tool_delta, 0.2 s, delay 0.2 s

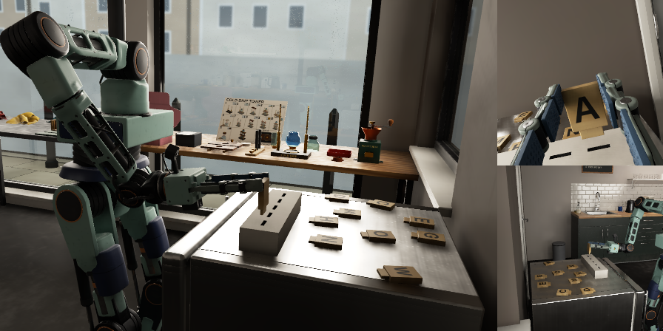R 23 221 823, 95 -16 -27, -28 -1 -96, 44. Base. Camera 1205, 1 22 98, 100 -4 0

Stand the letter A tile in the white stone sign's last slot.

R496502502500500500491 B500500500
